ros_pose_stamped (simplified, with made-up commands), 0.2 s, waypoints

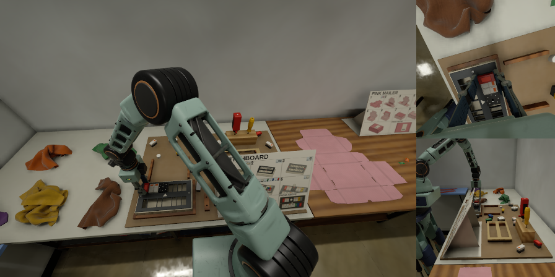R 365 405 94, 1 0 -100, 100 0 1, 43. Base. Camera -1 129 780, 69 -5 -72, -8 -100 0
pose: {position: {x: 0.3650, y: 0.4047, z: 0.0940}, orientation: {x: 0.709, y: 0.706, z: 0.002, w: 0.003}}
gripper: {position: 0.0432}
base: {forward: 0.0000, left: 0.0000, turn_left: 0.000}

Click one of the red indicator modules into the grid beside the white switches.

pose: {position: {x: 0.3650, y: 0.4047, z: 0.0880}, orientation: {x: 0.709, y: 0.706, z: 0.002, w: 0.002}}
gripper: {position: 0.0344}
base: {forward: 0.0001, left: -0.0001, turn_left: -0.001}
